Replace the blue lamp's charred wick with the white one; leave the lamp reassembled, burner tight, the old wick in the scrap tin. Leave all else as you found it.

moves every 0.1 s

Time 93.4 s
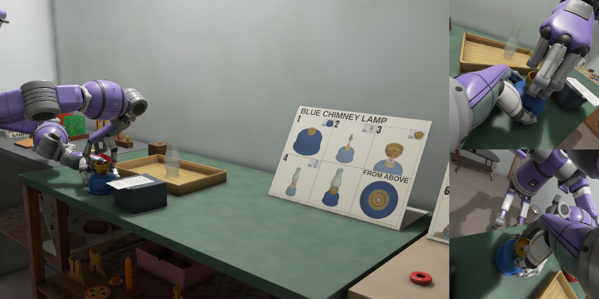C513 R403599626500600499401500514046t515515624i524575626m507577626r490541560e377543578 L402613629550554433420500440079t515498625i524404626m506404625r490457556e328585714

R500500501501536499500t500501500i500499500m500499500r500501500
R500500500501520500500t500499500i500501500m500501500r500501499
R501500500501497500500t500499500i500502500m500502500
R501500500500478499500t500498500i500502500m500502500
R501501500500461499500t500497500i500502500m500502500
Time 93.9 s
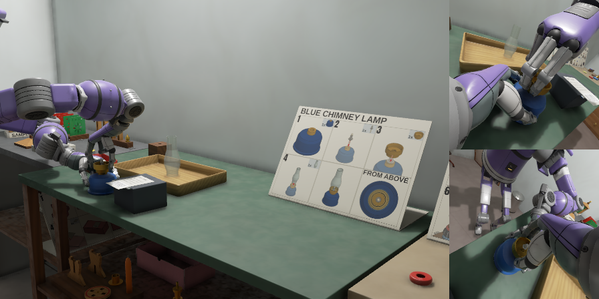C513 R403599627500600500406500533050t515514624i524578626m507579626r490542560e377541572 L401613628550554433420500440079t515498625i524404626m506404625r490457556e328585714

R501501499500450500500t500496500i500504500m500504500
R501500500499446500500t500498500
R501500500499444500500i500503500e492497535
R501500500499444500500i500502500r500499503
R501500500499444499500r500499504e492483514
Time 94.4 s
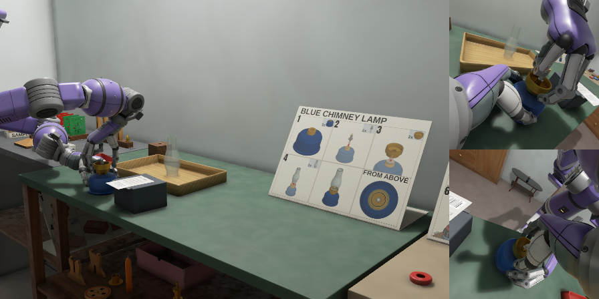C513 R404599627500600500420500440057t515511624i524582626m507583626r490541560e375542591 L401613629550554433420500440079t515498625i524404626m506404625r490457556e328585714

R501500501500445499500m499499499r500499505
R500499501500445500500
R500499501500445500500
R501500501500445500500r500500501
R500500501499445500500e495479478
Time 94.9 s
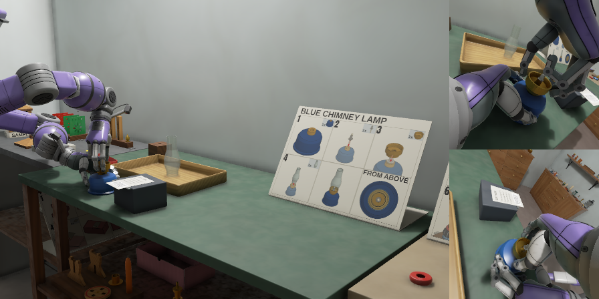C513 R404599627500600500511500401057t515511624i524583626m506582625r490540565e372532587 L401613629550554433420500440079t515498625i524404626m506404625r490457556e328585714

R500500501500447500500
R499500501500445500500e499489463
R499500501500446500500e503502455
R499500501500446500500e505514449
R499500500500445500500
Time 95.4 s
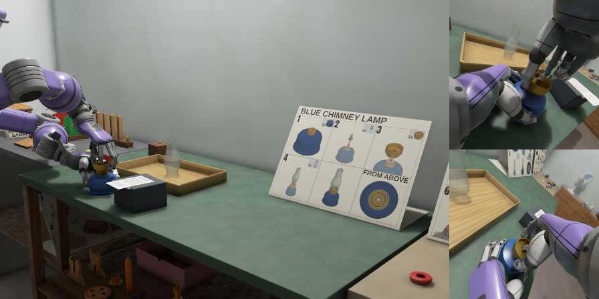C513 R404599628500600500590500456057t515511624i524583626m506582625r490540566e372530567 L401613629550554433420500440079t515498625i524404626m506404625r490457556e328585714

R499500500500445500500e498521443
R498500500500448500500t500503500i500498499m500498500
R500500499500455500500t500505500i500496499m500496500
R500500500500465500500t500505500i500495499m500496500
R500500500501485500500t500500501i500495500m500496500
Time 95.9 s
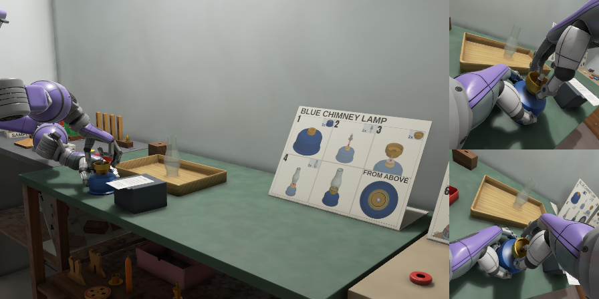C513 R403599628501600499591500542051t515513624i524579625m506579625r490540566e370538543 L401613629550554433420500440079t515498625i524404626m506404625r490457556e328585714

R501501500501506501500t500507500i499497501m500498500
R501501500500529501500t501520497i499493500m500493499r500500497e506490523
R501501500500546501500t503532492i499488498m500488497
R502500500500553500500t504531492i499487497m500488496r500500497 Lt503464496i499519501m499520498
R503500500500553499500t503527494i499486497m500487497r500500497e508492550
